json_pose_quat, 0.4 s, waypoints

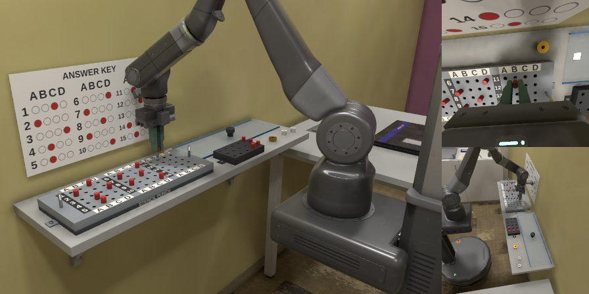R 587 103 76, 0 0 -100, -1 -100 0, 11. Base. Camera -270 814 498, 61 -71 -36, -76 -65 1
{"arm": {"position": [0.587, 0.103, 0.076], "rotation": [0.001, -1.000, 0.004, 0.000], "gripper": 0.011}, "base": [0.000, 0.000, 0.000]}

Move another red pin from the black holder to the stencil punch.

{"arm": {"position": [0.587, 0.102, 0.063], "gripper": 0.007}}
